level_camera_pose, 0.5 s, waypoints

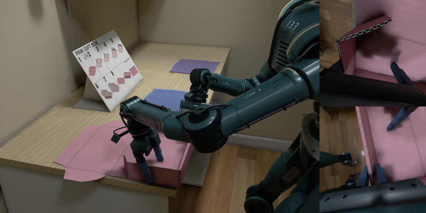R 103 597 982, -16 90 -41, -96 -5 27, 20. L -29 621 831, 29 95 -13, 27 5 96, 109. Base. Camera 1441, -1 44 90, 100 2 0
R526649495484590459404495527020 L493655458529595487527505596109 B500500500

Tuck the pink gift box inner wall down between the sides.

R526649496476589462405486527012 L493658457528595484527508596110
